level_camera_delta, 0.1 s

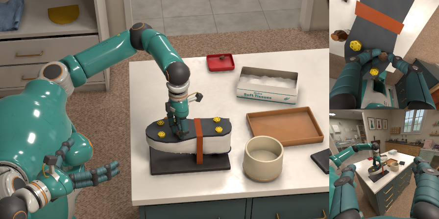R -212 914 919, 64 7 77, 77 -1 -64, 126, tips 0 -75 146, 12 74 147, -12 74 147. L -1 1202 1308, 0 100 0, 39 0 -92, 14, tips 0 16 146, 12 -15 147, -12 -16 146. Base. Camera 1364, -3 65 76, 100 4 0

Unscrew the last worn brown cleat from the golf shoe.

R500500500 L501499501500442500486t500489496i500509497m500508497 B500500500
